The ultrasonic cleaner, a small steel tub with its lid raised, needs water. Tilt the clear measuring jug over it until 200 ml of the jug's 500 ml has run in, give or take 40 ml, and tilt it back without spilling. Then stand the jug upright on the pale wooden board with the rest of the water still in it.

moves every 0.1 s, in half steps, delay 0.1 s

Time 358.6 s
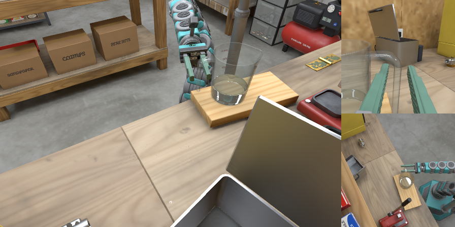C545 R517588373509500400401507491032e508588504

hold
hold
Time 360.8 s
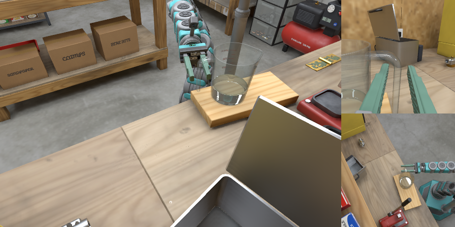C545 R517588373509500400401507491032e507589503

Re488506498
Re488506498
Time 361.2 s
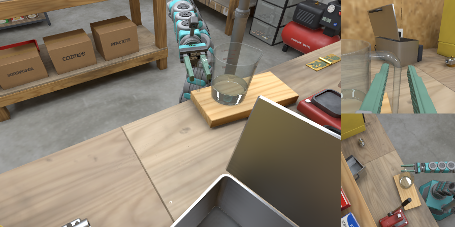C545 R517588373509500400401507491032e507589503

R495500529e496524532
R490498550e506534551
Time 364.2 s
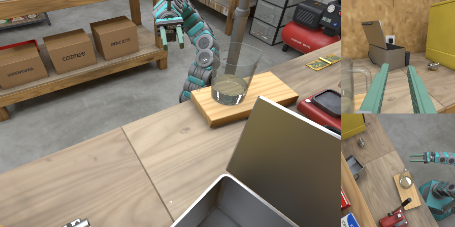C545 R500575389509499400401507491032e503593516

hold
hold
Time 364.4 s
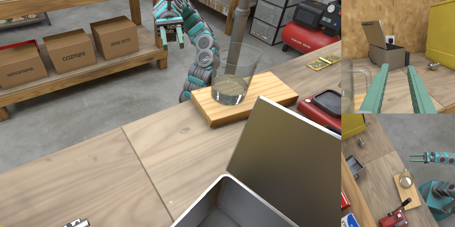C545 R500575389509499400401507491032e503593516

hold
hold
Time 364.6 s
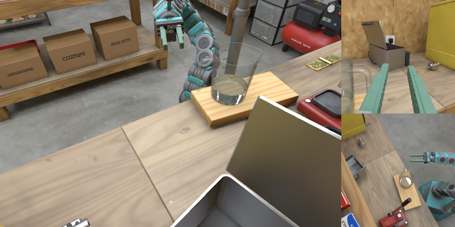C545 R500575389509499400401507491032e503593516

done
